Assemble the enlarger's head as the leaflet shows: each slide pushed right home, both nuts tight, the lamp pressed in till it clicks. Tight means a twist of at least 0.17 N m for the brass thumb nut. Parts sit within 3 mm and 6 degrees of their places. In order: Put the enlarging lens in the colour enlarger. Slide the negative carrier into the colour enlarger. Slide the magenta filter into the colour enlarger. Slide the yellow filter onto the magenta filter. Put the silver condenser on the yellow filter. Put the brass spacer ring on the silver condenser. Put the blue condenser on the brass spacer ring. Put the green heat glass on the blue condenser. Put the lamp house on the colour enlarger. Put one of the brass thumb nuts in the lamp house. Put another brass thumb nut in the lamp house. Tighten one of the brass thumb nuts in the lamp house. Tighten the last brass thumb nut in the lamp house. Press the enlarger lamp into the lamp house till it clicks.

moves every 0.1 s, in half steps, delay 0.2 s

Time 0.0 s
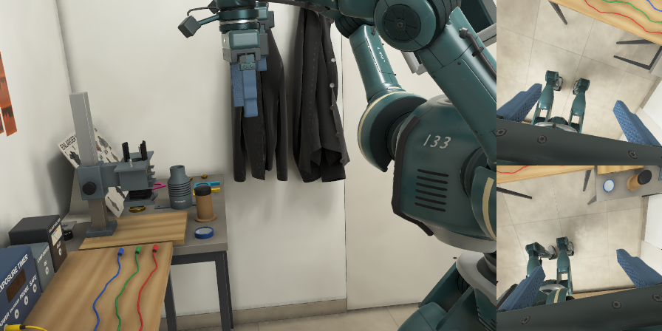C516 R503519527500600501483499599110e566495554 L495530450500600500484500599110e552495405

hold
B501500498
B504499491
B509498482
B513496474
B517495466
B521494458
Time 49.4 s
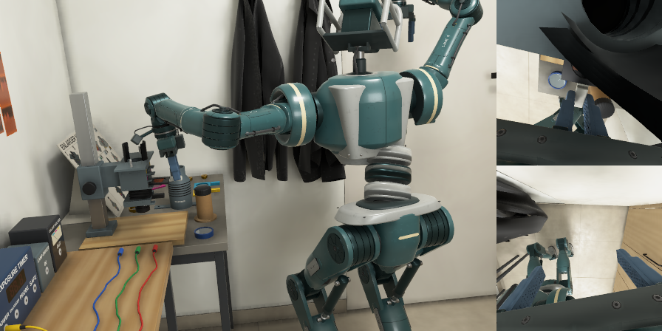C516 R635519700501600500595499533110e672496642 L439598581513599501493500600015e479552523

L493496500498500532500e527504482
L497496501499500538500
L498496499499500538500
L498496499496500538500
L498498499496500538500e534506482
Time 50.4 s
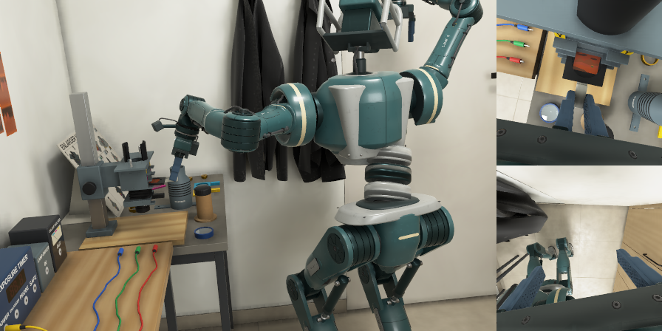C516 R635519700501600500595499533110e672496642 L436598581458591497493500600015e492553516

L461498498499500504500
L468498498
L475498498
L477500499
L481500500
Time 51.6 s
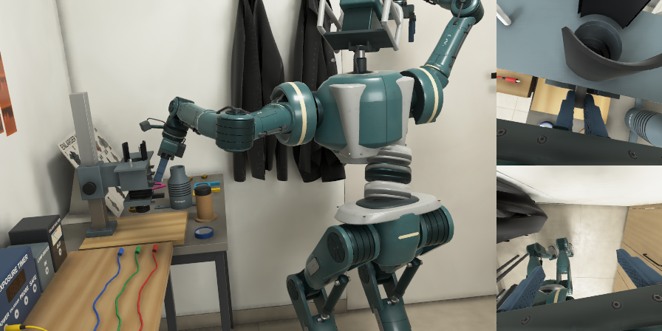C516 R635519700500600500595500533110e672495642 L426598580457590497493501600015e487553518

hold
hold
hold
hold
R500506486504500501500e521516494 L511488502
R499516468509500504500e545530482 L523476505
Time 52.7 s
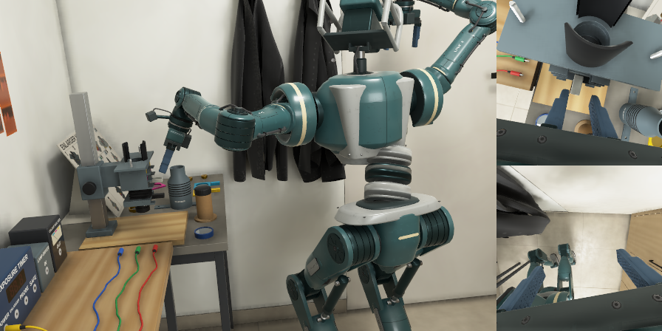C516 R636526685495599516595500532110e690509630 L432589584457590495487500599032e483551520

R502534417525500509500 L502462562503464488503e430454566
R501524436519500508500 L496464560503464488500e439456567
R500516460511500505500 L492464559505466489500e446468567
R502508479 L485468559508466488500e453480565
L479470558508466488505e457484565
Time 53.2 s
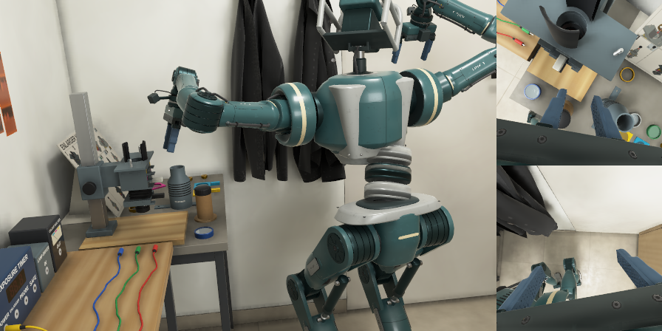C516 R636535664486590540595500532110e702528623 L432577602473595485453500588039e464541539

R500500500 L474474557508466491500e463488564
L471478555508466491500e468490563
L467482550509468489500e475490556
L464486548511468491500e487474549
L461492548512466493500e499452545
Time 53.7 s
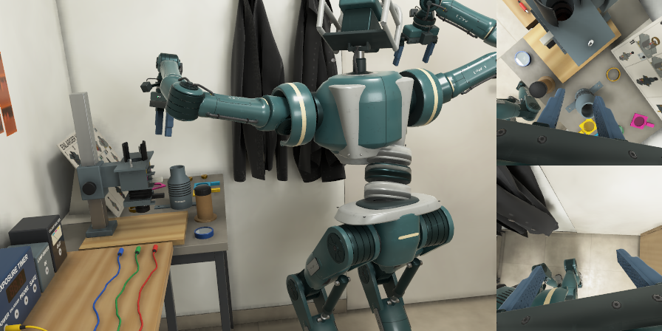C516 R636535663486591540595500532110e702529623 L426571616487598486429501570044e454538556

L458496549512466493500e507438548
R500500500 L452500547513468494500e505448551
L448504547514468497500e499470552
L445510543514468497500
L445516540514466497500
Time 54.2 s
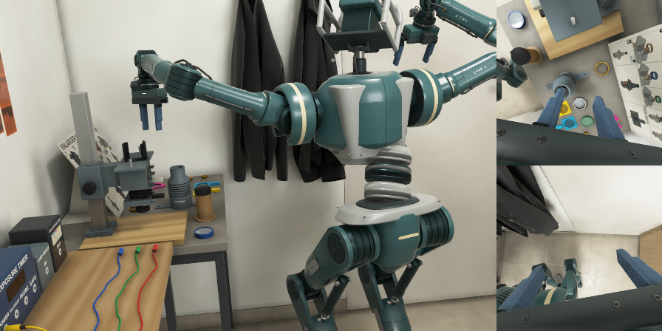C516 R636535663486591540595500532110e702529623 L414569629498600494410501544044e454525571

L441524538516466498500
L441530535516468498500
L449528526513474499500
L462520518509482501500
L479510510506490502500
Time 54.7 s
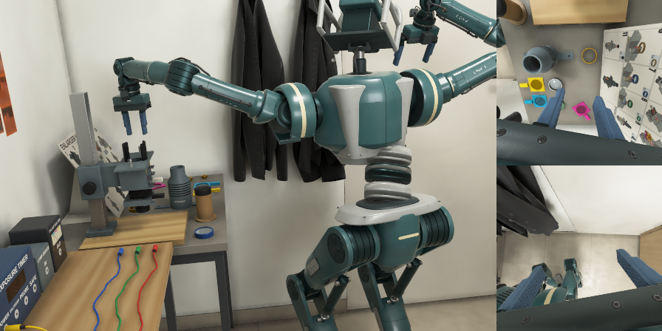C516 R636535663486591540595500532110e702529623 L398576640502600508401501511044e451527584

hold
hold
hold
hold
B502499500
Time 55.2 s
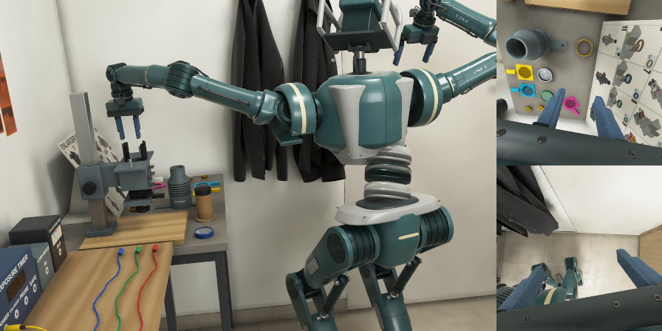C516 R636535663486591540595500532110e702529623 L395578641501599511400500507044e451528586

B512495500
B527489501
B540484501
B548481501
B550480500
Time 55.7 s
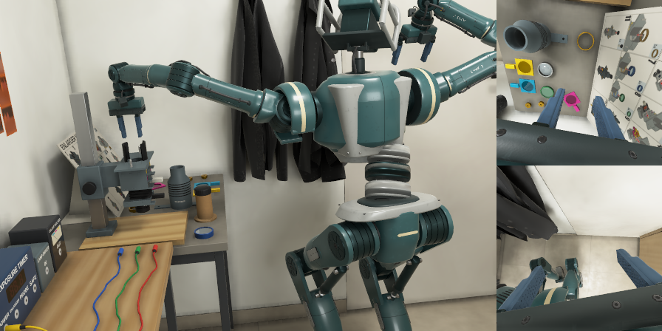C516 R637535677486591540595500533110e703529634 L396578655501599511400500507044e452528597

B547480500
B540483501
B529488501
B515494500
hold
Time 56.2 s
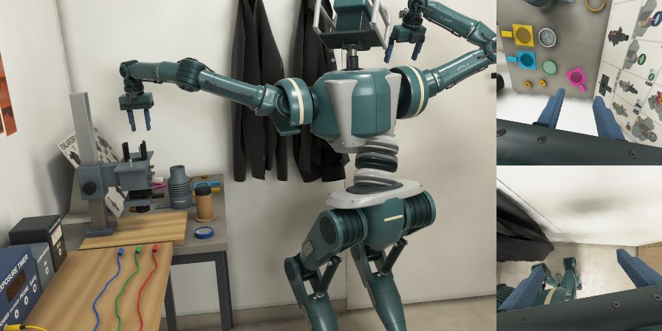C516 R638535702486591540594500533110e704529660 L397578679501599511400500507044e453528622

hold
hold
hold
hold
hold
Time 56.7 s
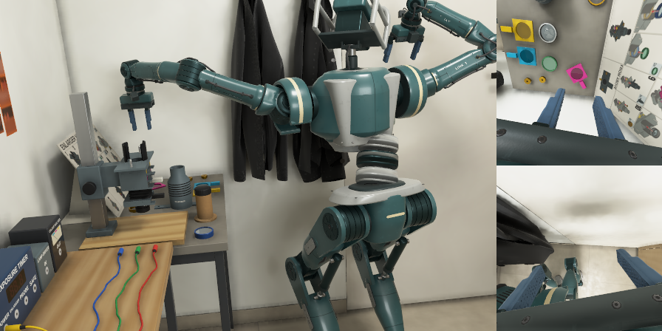C516 R638535701486591540594500533110e704529661 L397578678501599511400500507044e453528623

L513510494500498500500
L527522489502496501500
L540536483503494499500
L552544479504494498500e493552423
L555548481504492498500e495560427
L555552489504490501500e504534443
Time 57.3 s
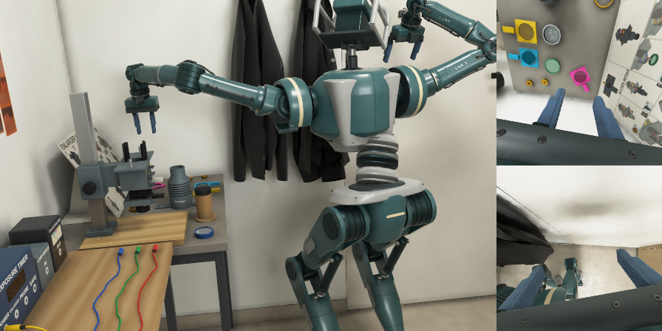C516 R638535701486591540594500533110e704528661 L404584675501599512400500503044e452534609

L553556492504490501500e512508453
L549566499507484497500e512496467
L542582509508476496500
L521586526508470498500
L492578545508466498500
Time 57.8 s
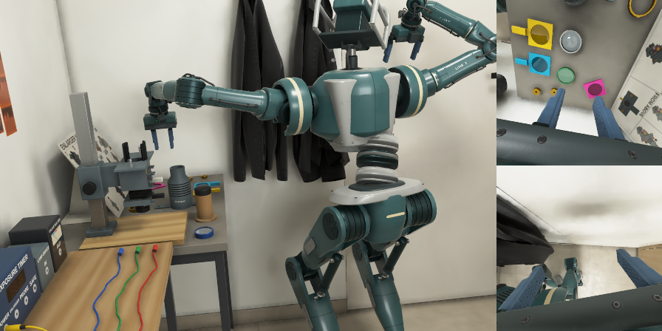C516 R638535701486591540594500533110e704529661 L418601674499598518400501491044e454538598

L470564557507466497500
L452548555506468499500e479650536
L444540552504470501500
L434534560504470501500
L425534563504466501500
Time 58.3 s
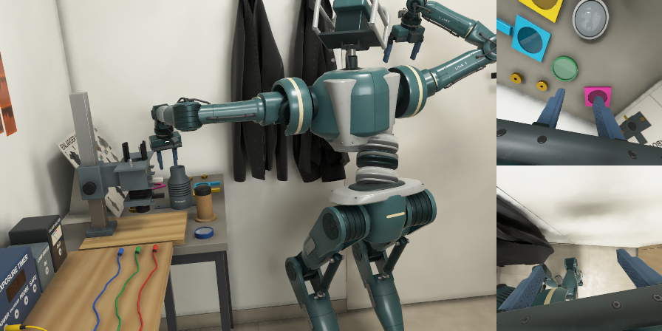C516 R638535701486591540594500533110e704529661 L411620688494597524409504458044e449569608

L427528560502468501500
L434520550501474503500
L447512537501480503500
L463508523501486503500
L481504511499492502500
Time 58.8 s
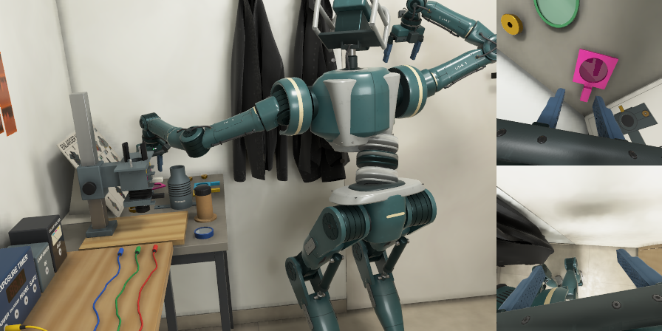C516 R638535701486591540594500533110e704529661 L394627702488596524422506437044e451582635

L492500502
hold
hold
hold
hold
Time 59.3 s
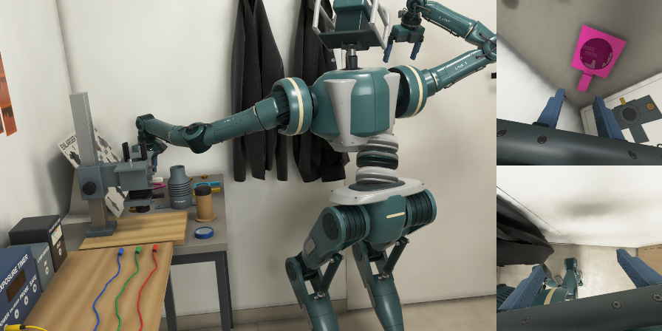C516 R638535701486591540594500533110e704529661 L391627704487597522426505433044e452581640

hold
L499500497
hold
L500500500
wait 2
L498512499
L499524497
L499532497
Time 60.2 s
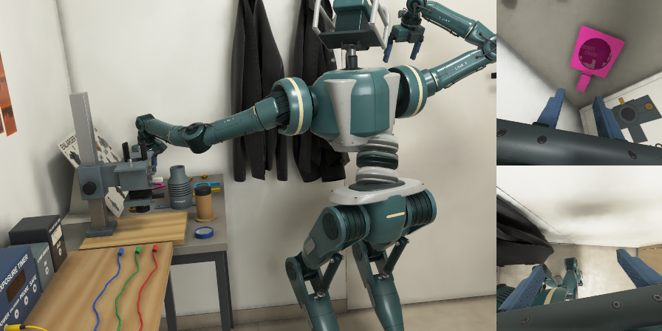C516 R638535701486591540594500533110e704529661 L391628704486596523426505433044e452582639

L499532497
L500526500
L500520500
L500512500
hold
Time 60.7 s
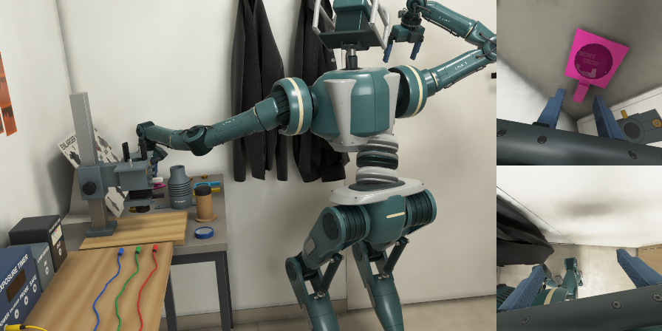C516 R638535701486591540594500533110e704529661 L390636703487597522426505433044e453584640

hold
L500500500500498500491
hold
hold
hold
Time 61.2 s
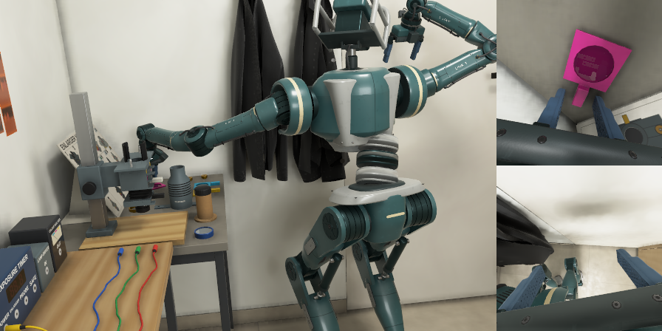C516 R638535701486591540594500533110e704529661 L390637703486597522426505433035e453584640

L500502500500500500491
hold
hold
L500500500500502500482
hold
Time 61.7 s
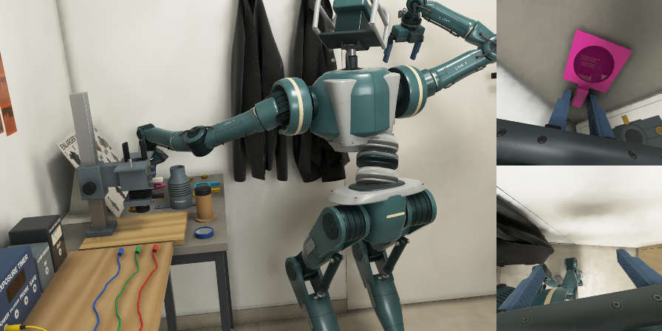C516 R638535701486591540594500533110e704529661 L390637703486597522426505433026e453584640

hold
hold
hold
hold
L500486500
L503470499
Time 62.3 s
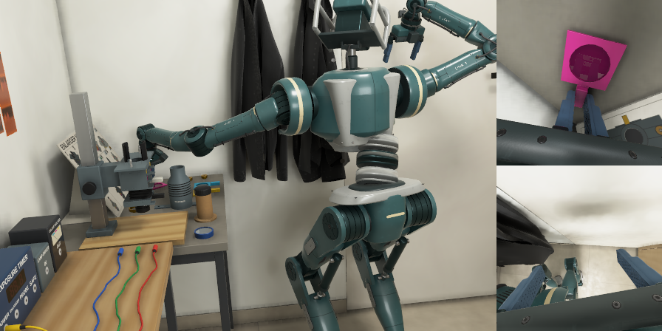C516 R638535701486591540594500533110e704529661 L390637703487597522426505433015e453584640

L518456490
L536450478
L551446467
L564442461500500500500
L571438458
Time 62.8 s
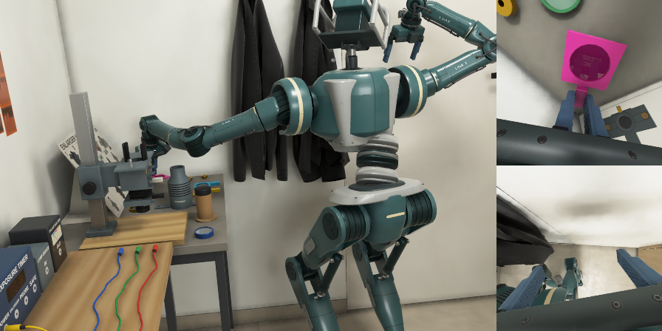C516 R638535701486591540594500533110e704529661 L399623698485596523426504433015e450581627

L572438456498500499500
L572438456497500501500
L571438458497500501500
L572436459
L574436460498500499500
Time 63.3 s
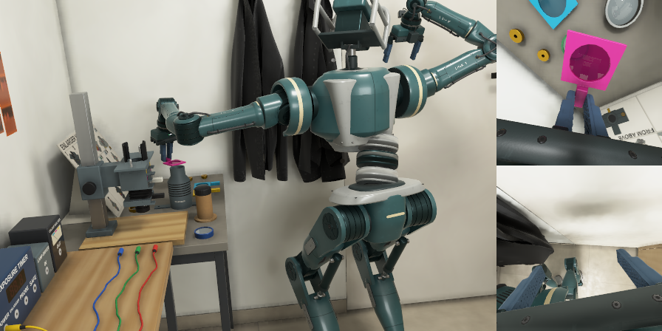C516 R638535701486591540594500533110e704528661 L417608687483596521426502433015e449560605

L574438458497500501500
L569440457
L568440459498500499500
L564442461
L549456470
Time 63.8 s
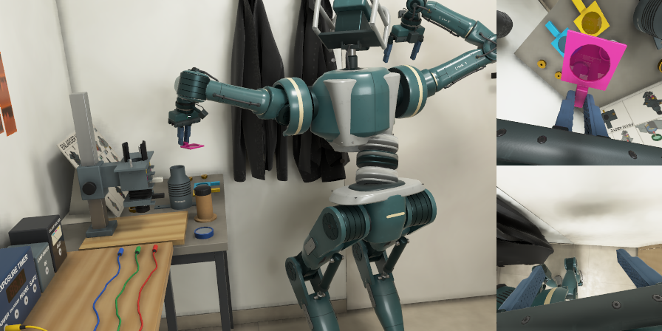C516 R638535701486591540594500533110e704528661 L437591676482596520426500433015e460531592

L532472480
L515486491
hold
hold
hold
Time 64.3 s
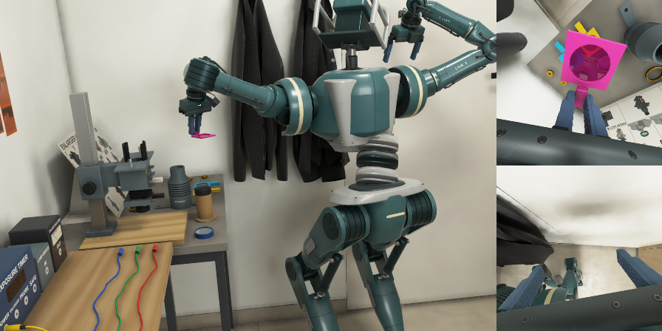C516 R638535701486591540594500533110e704528661 L444584672483597519426500433015e465526587

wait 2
B497502503
B490506513
B479512527
B469517541
B460521553
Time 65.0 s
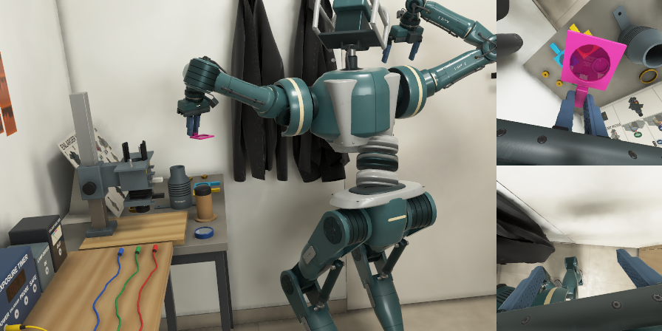C516 R634535699484591539593500537110e702529661 L442584661482597518429500430015e466526577

B454525562
B449527568
B447528571
B447528570
B449526567
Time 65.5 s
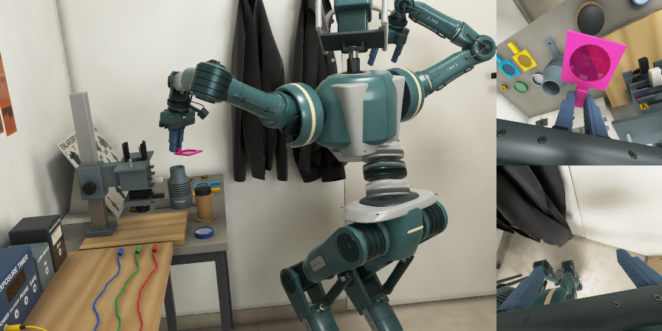C516 R611535677475591534580500560110e689528659 L436584590478597514450501413015e479526521

B454524561
B461521553
L499500502497500501500 B469517542
B479512529
L501500503 B490506514
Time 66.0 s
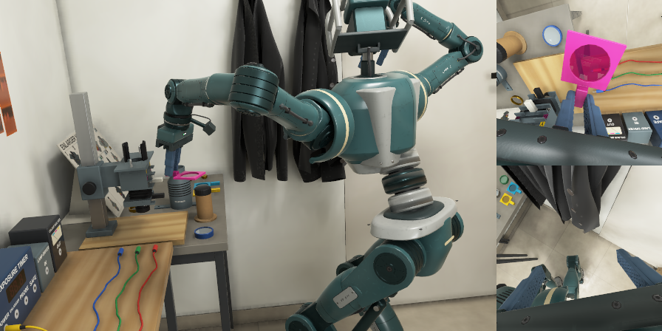C516 R599535656468591528566500575110e677528655 L445584535475597508468500405015e503526474

hold
hold
hold
hold
hold
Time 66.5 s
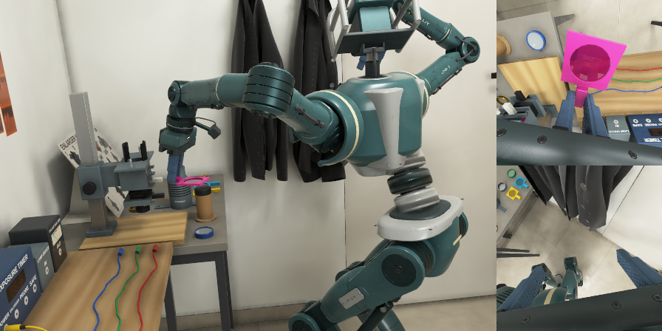C516 R598535656468591527565500576110e676529654 L446584533475597507470500405015e506526470

hold
L504516505
L509536508499502497500
L517562518498504496500
L525582528499506497500
L536586540499510497500
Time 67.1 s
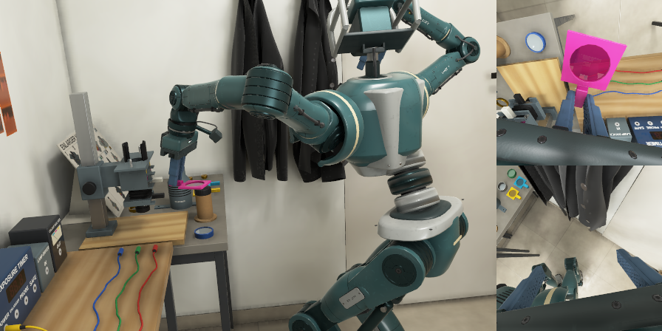C516 R598535656468591527565500576110e676529654 L448592535477597507468499405015e504527470

L543580550499512494500
L550570559499516494500
L552558566498518496500
L549540564499518497500
L542528556499518497500
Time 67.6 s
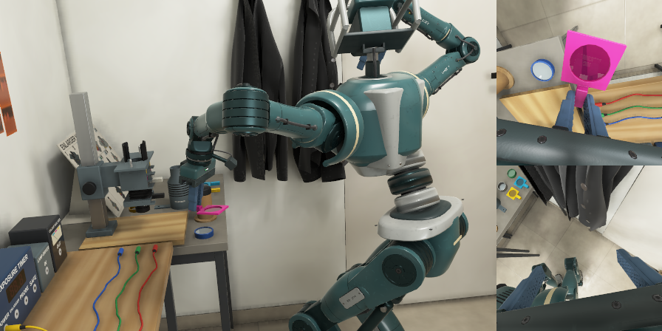C516 R598535656468591527565500576110e676529654 L458611547481598508458499409015e490542474

L540522555499518497500e465666539
L545520570499522497500e465666568
L551516586499528497500
L554510593499532497500e463600610
L551506594501534498500e462548604
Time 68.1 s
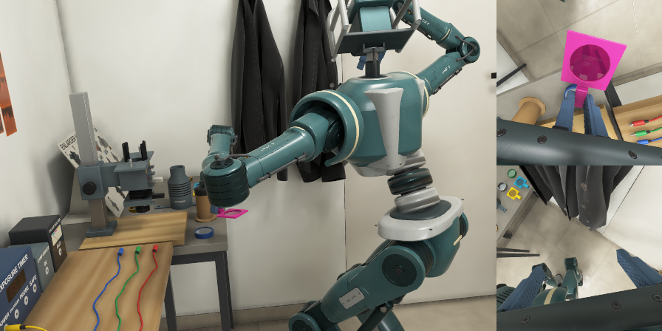C516 R598535655468591527565500576110e676529654 L471619566486598511441500419015e479584489

L544504594501536498500e460512596
L535502588501536498500e467502591
L530500582504536498500e474494579
L523500578504538498500e481494572
L514500574503538499500
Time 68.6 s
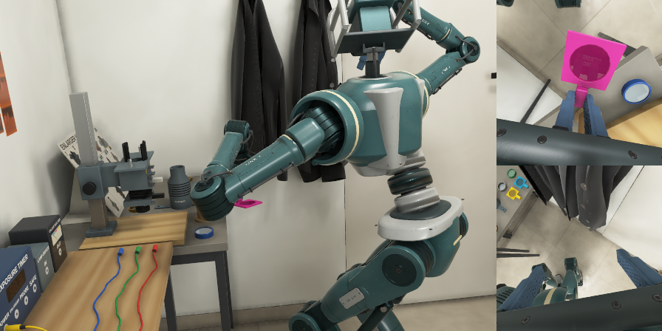C516 R598535656468591528565500576110e676529654 L483620591491599514418501443015e469589516

L509500570503536499500
L502502566504536498500
L495504562504536498500
L491506557506536499500
L488506554504536501500
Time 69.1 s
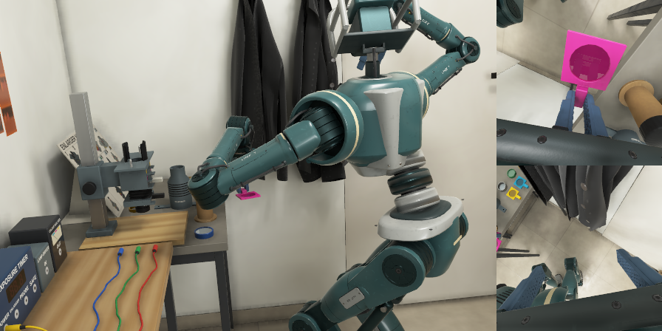C516 R598535656468591528565500576110e676528654 L485621611499598518403503476015e468590533

L480510552504536501500
L474512547506536499500
L470516542506536499500
L466516540506536499500
L460518538506536499500
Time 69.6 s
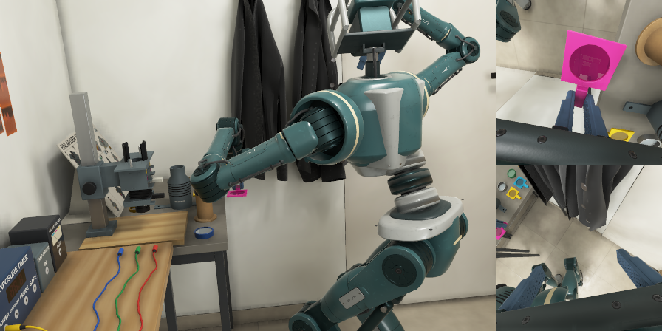C516 R598535656468591527565500576110e676529654 L480623625507598521401505511015e468589542

L458522535506534499500
L465520527504528501500
L473514518502520501500
L486506510502512501500
hold
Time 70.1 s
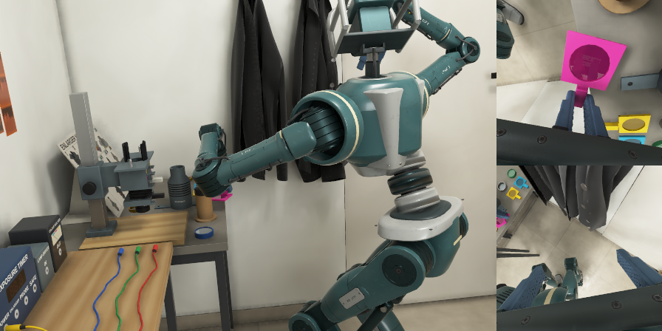C516 R598535656468591527565500576110e676529654 L470629634515597521409505541015e469588549

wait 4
L500500500
L499500502
hold
hold
hold
